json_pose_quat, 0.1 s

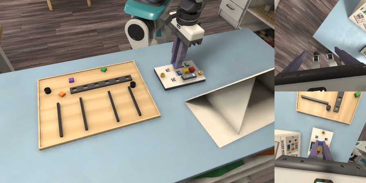R 258 -478 83, -1 0 -100, -74 67 0, 17. L 441 0 234, 0 0 -100, 0 -100 0, 128. Base. Camera 342 -1037 552, -25 60 -76, 91 41 3
{"right": {"position": [0.258, -0.478, 0.083], "rotation": [0.003, 0.407, -0.914, 0.000], "gripper": 0.017}, "left": {"position": [0.441, 0.000, 0.234], "rotation": [0.000, -1.000, -0.001, 0.000], "gripper": 0.128}, "base": [0.000, 0.000, 0.000]}

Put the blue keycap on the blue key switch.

{"right": {"position": [0.276, -0.461, 0.069], "rotation": [-0.001, 0.366, -0.930, 0.000], "gripper": 0.000}}
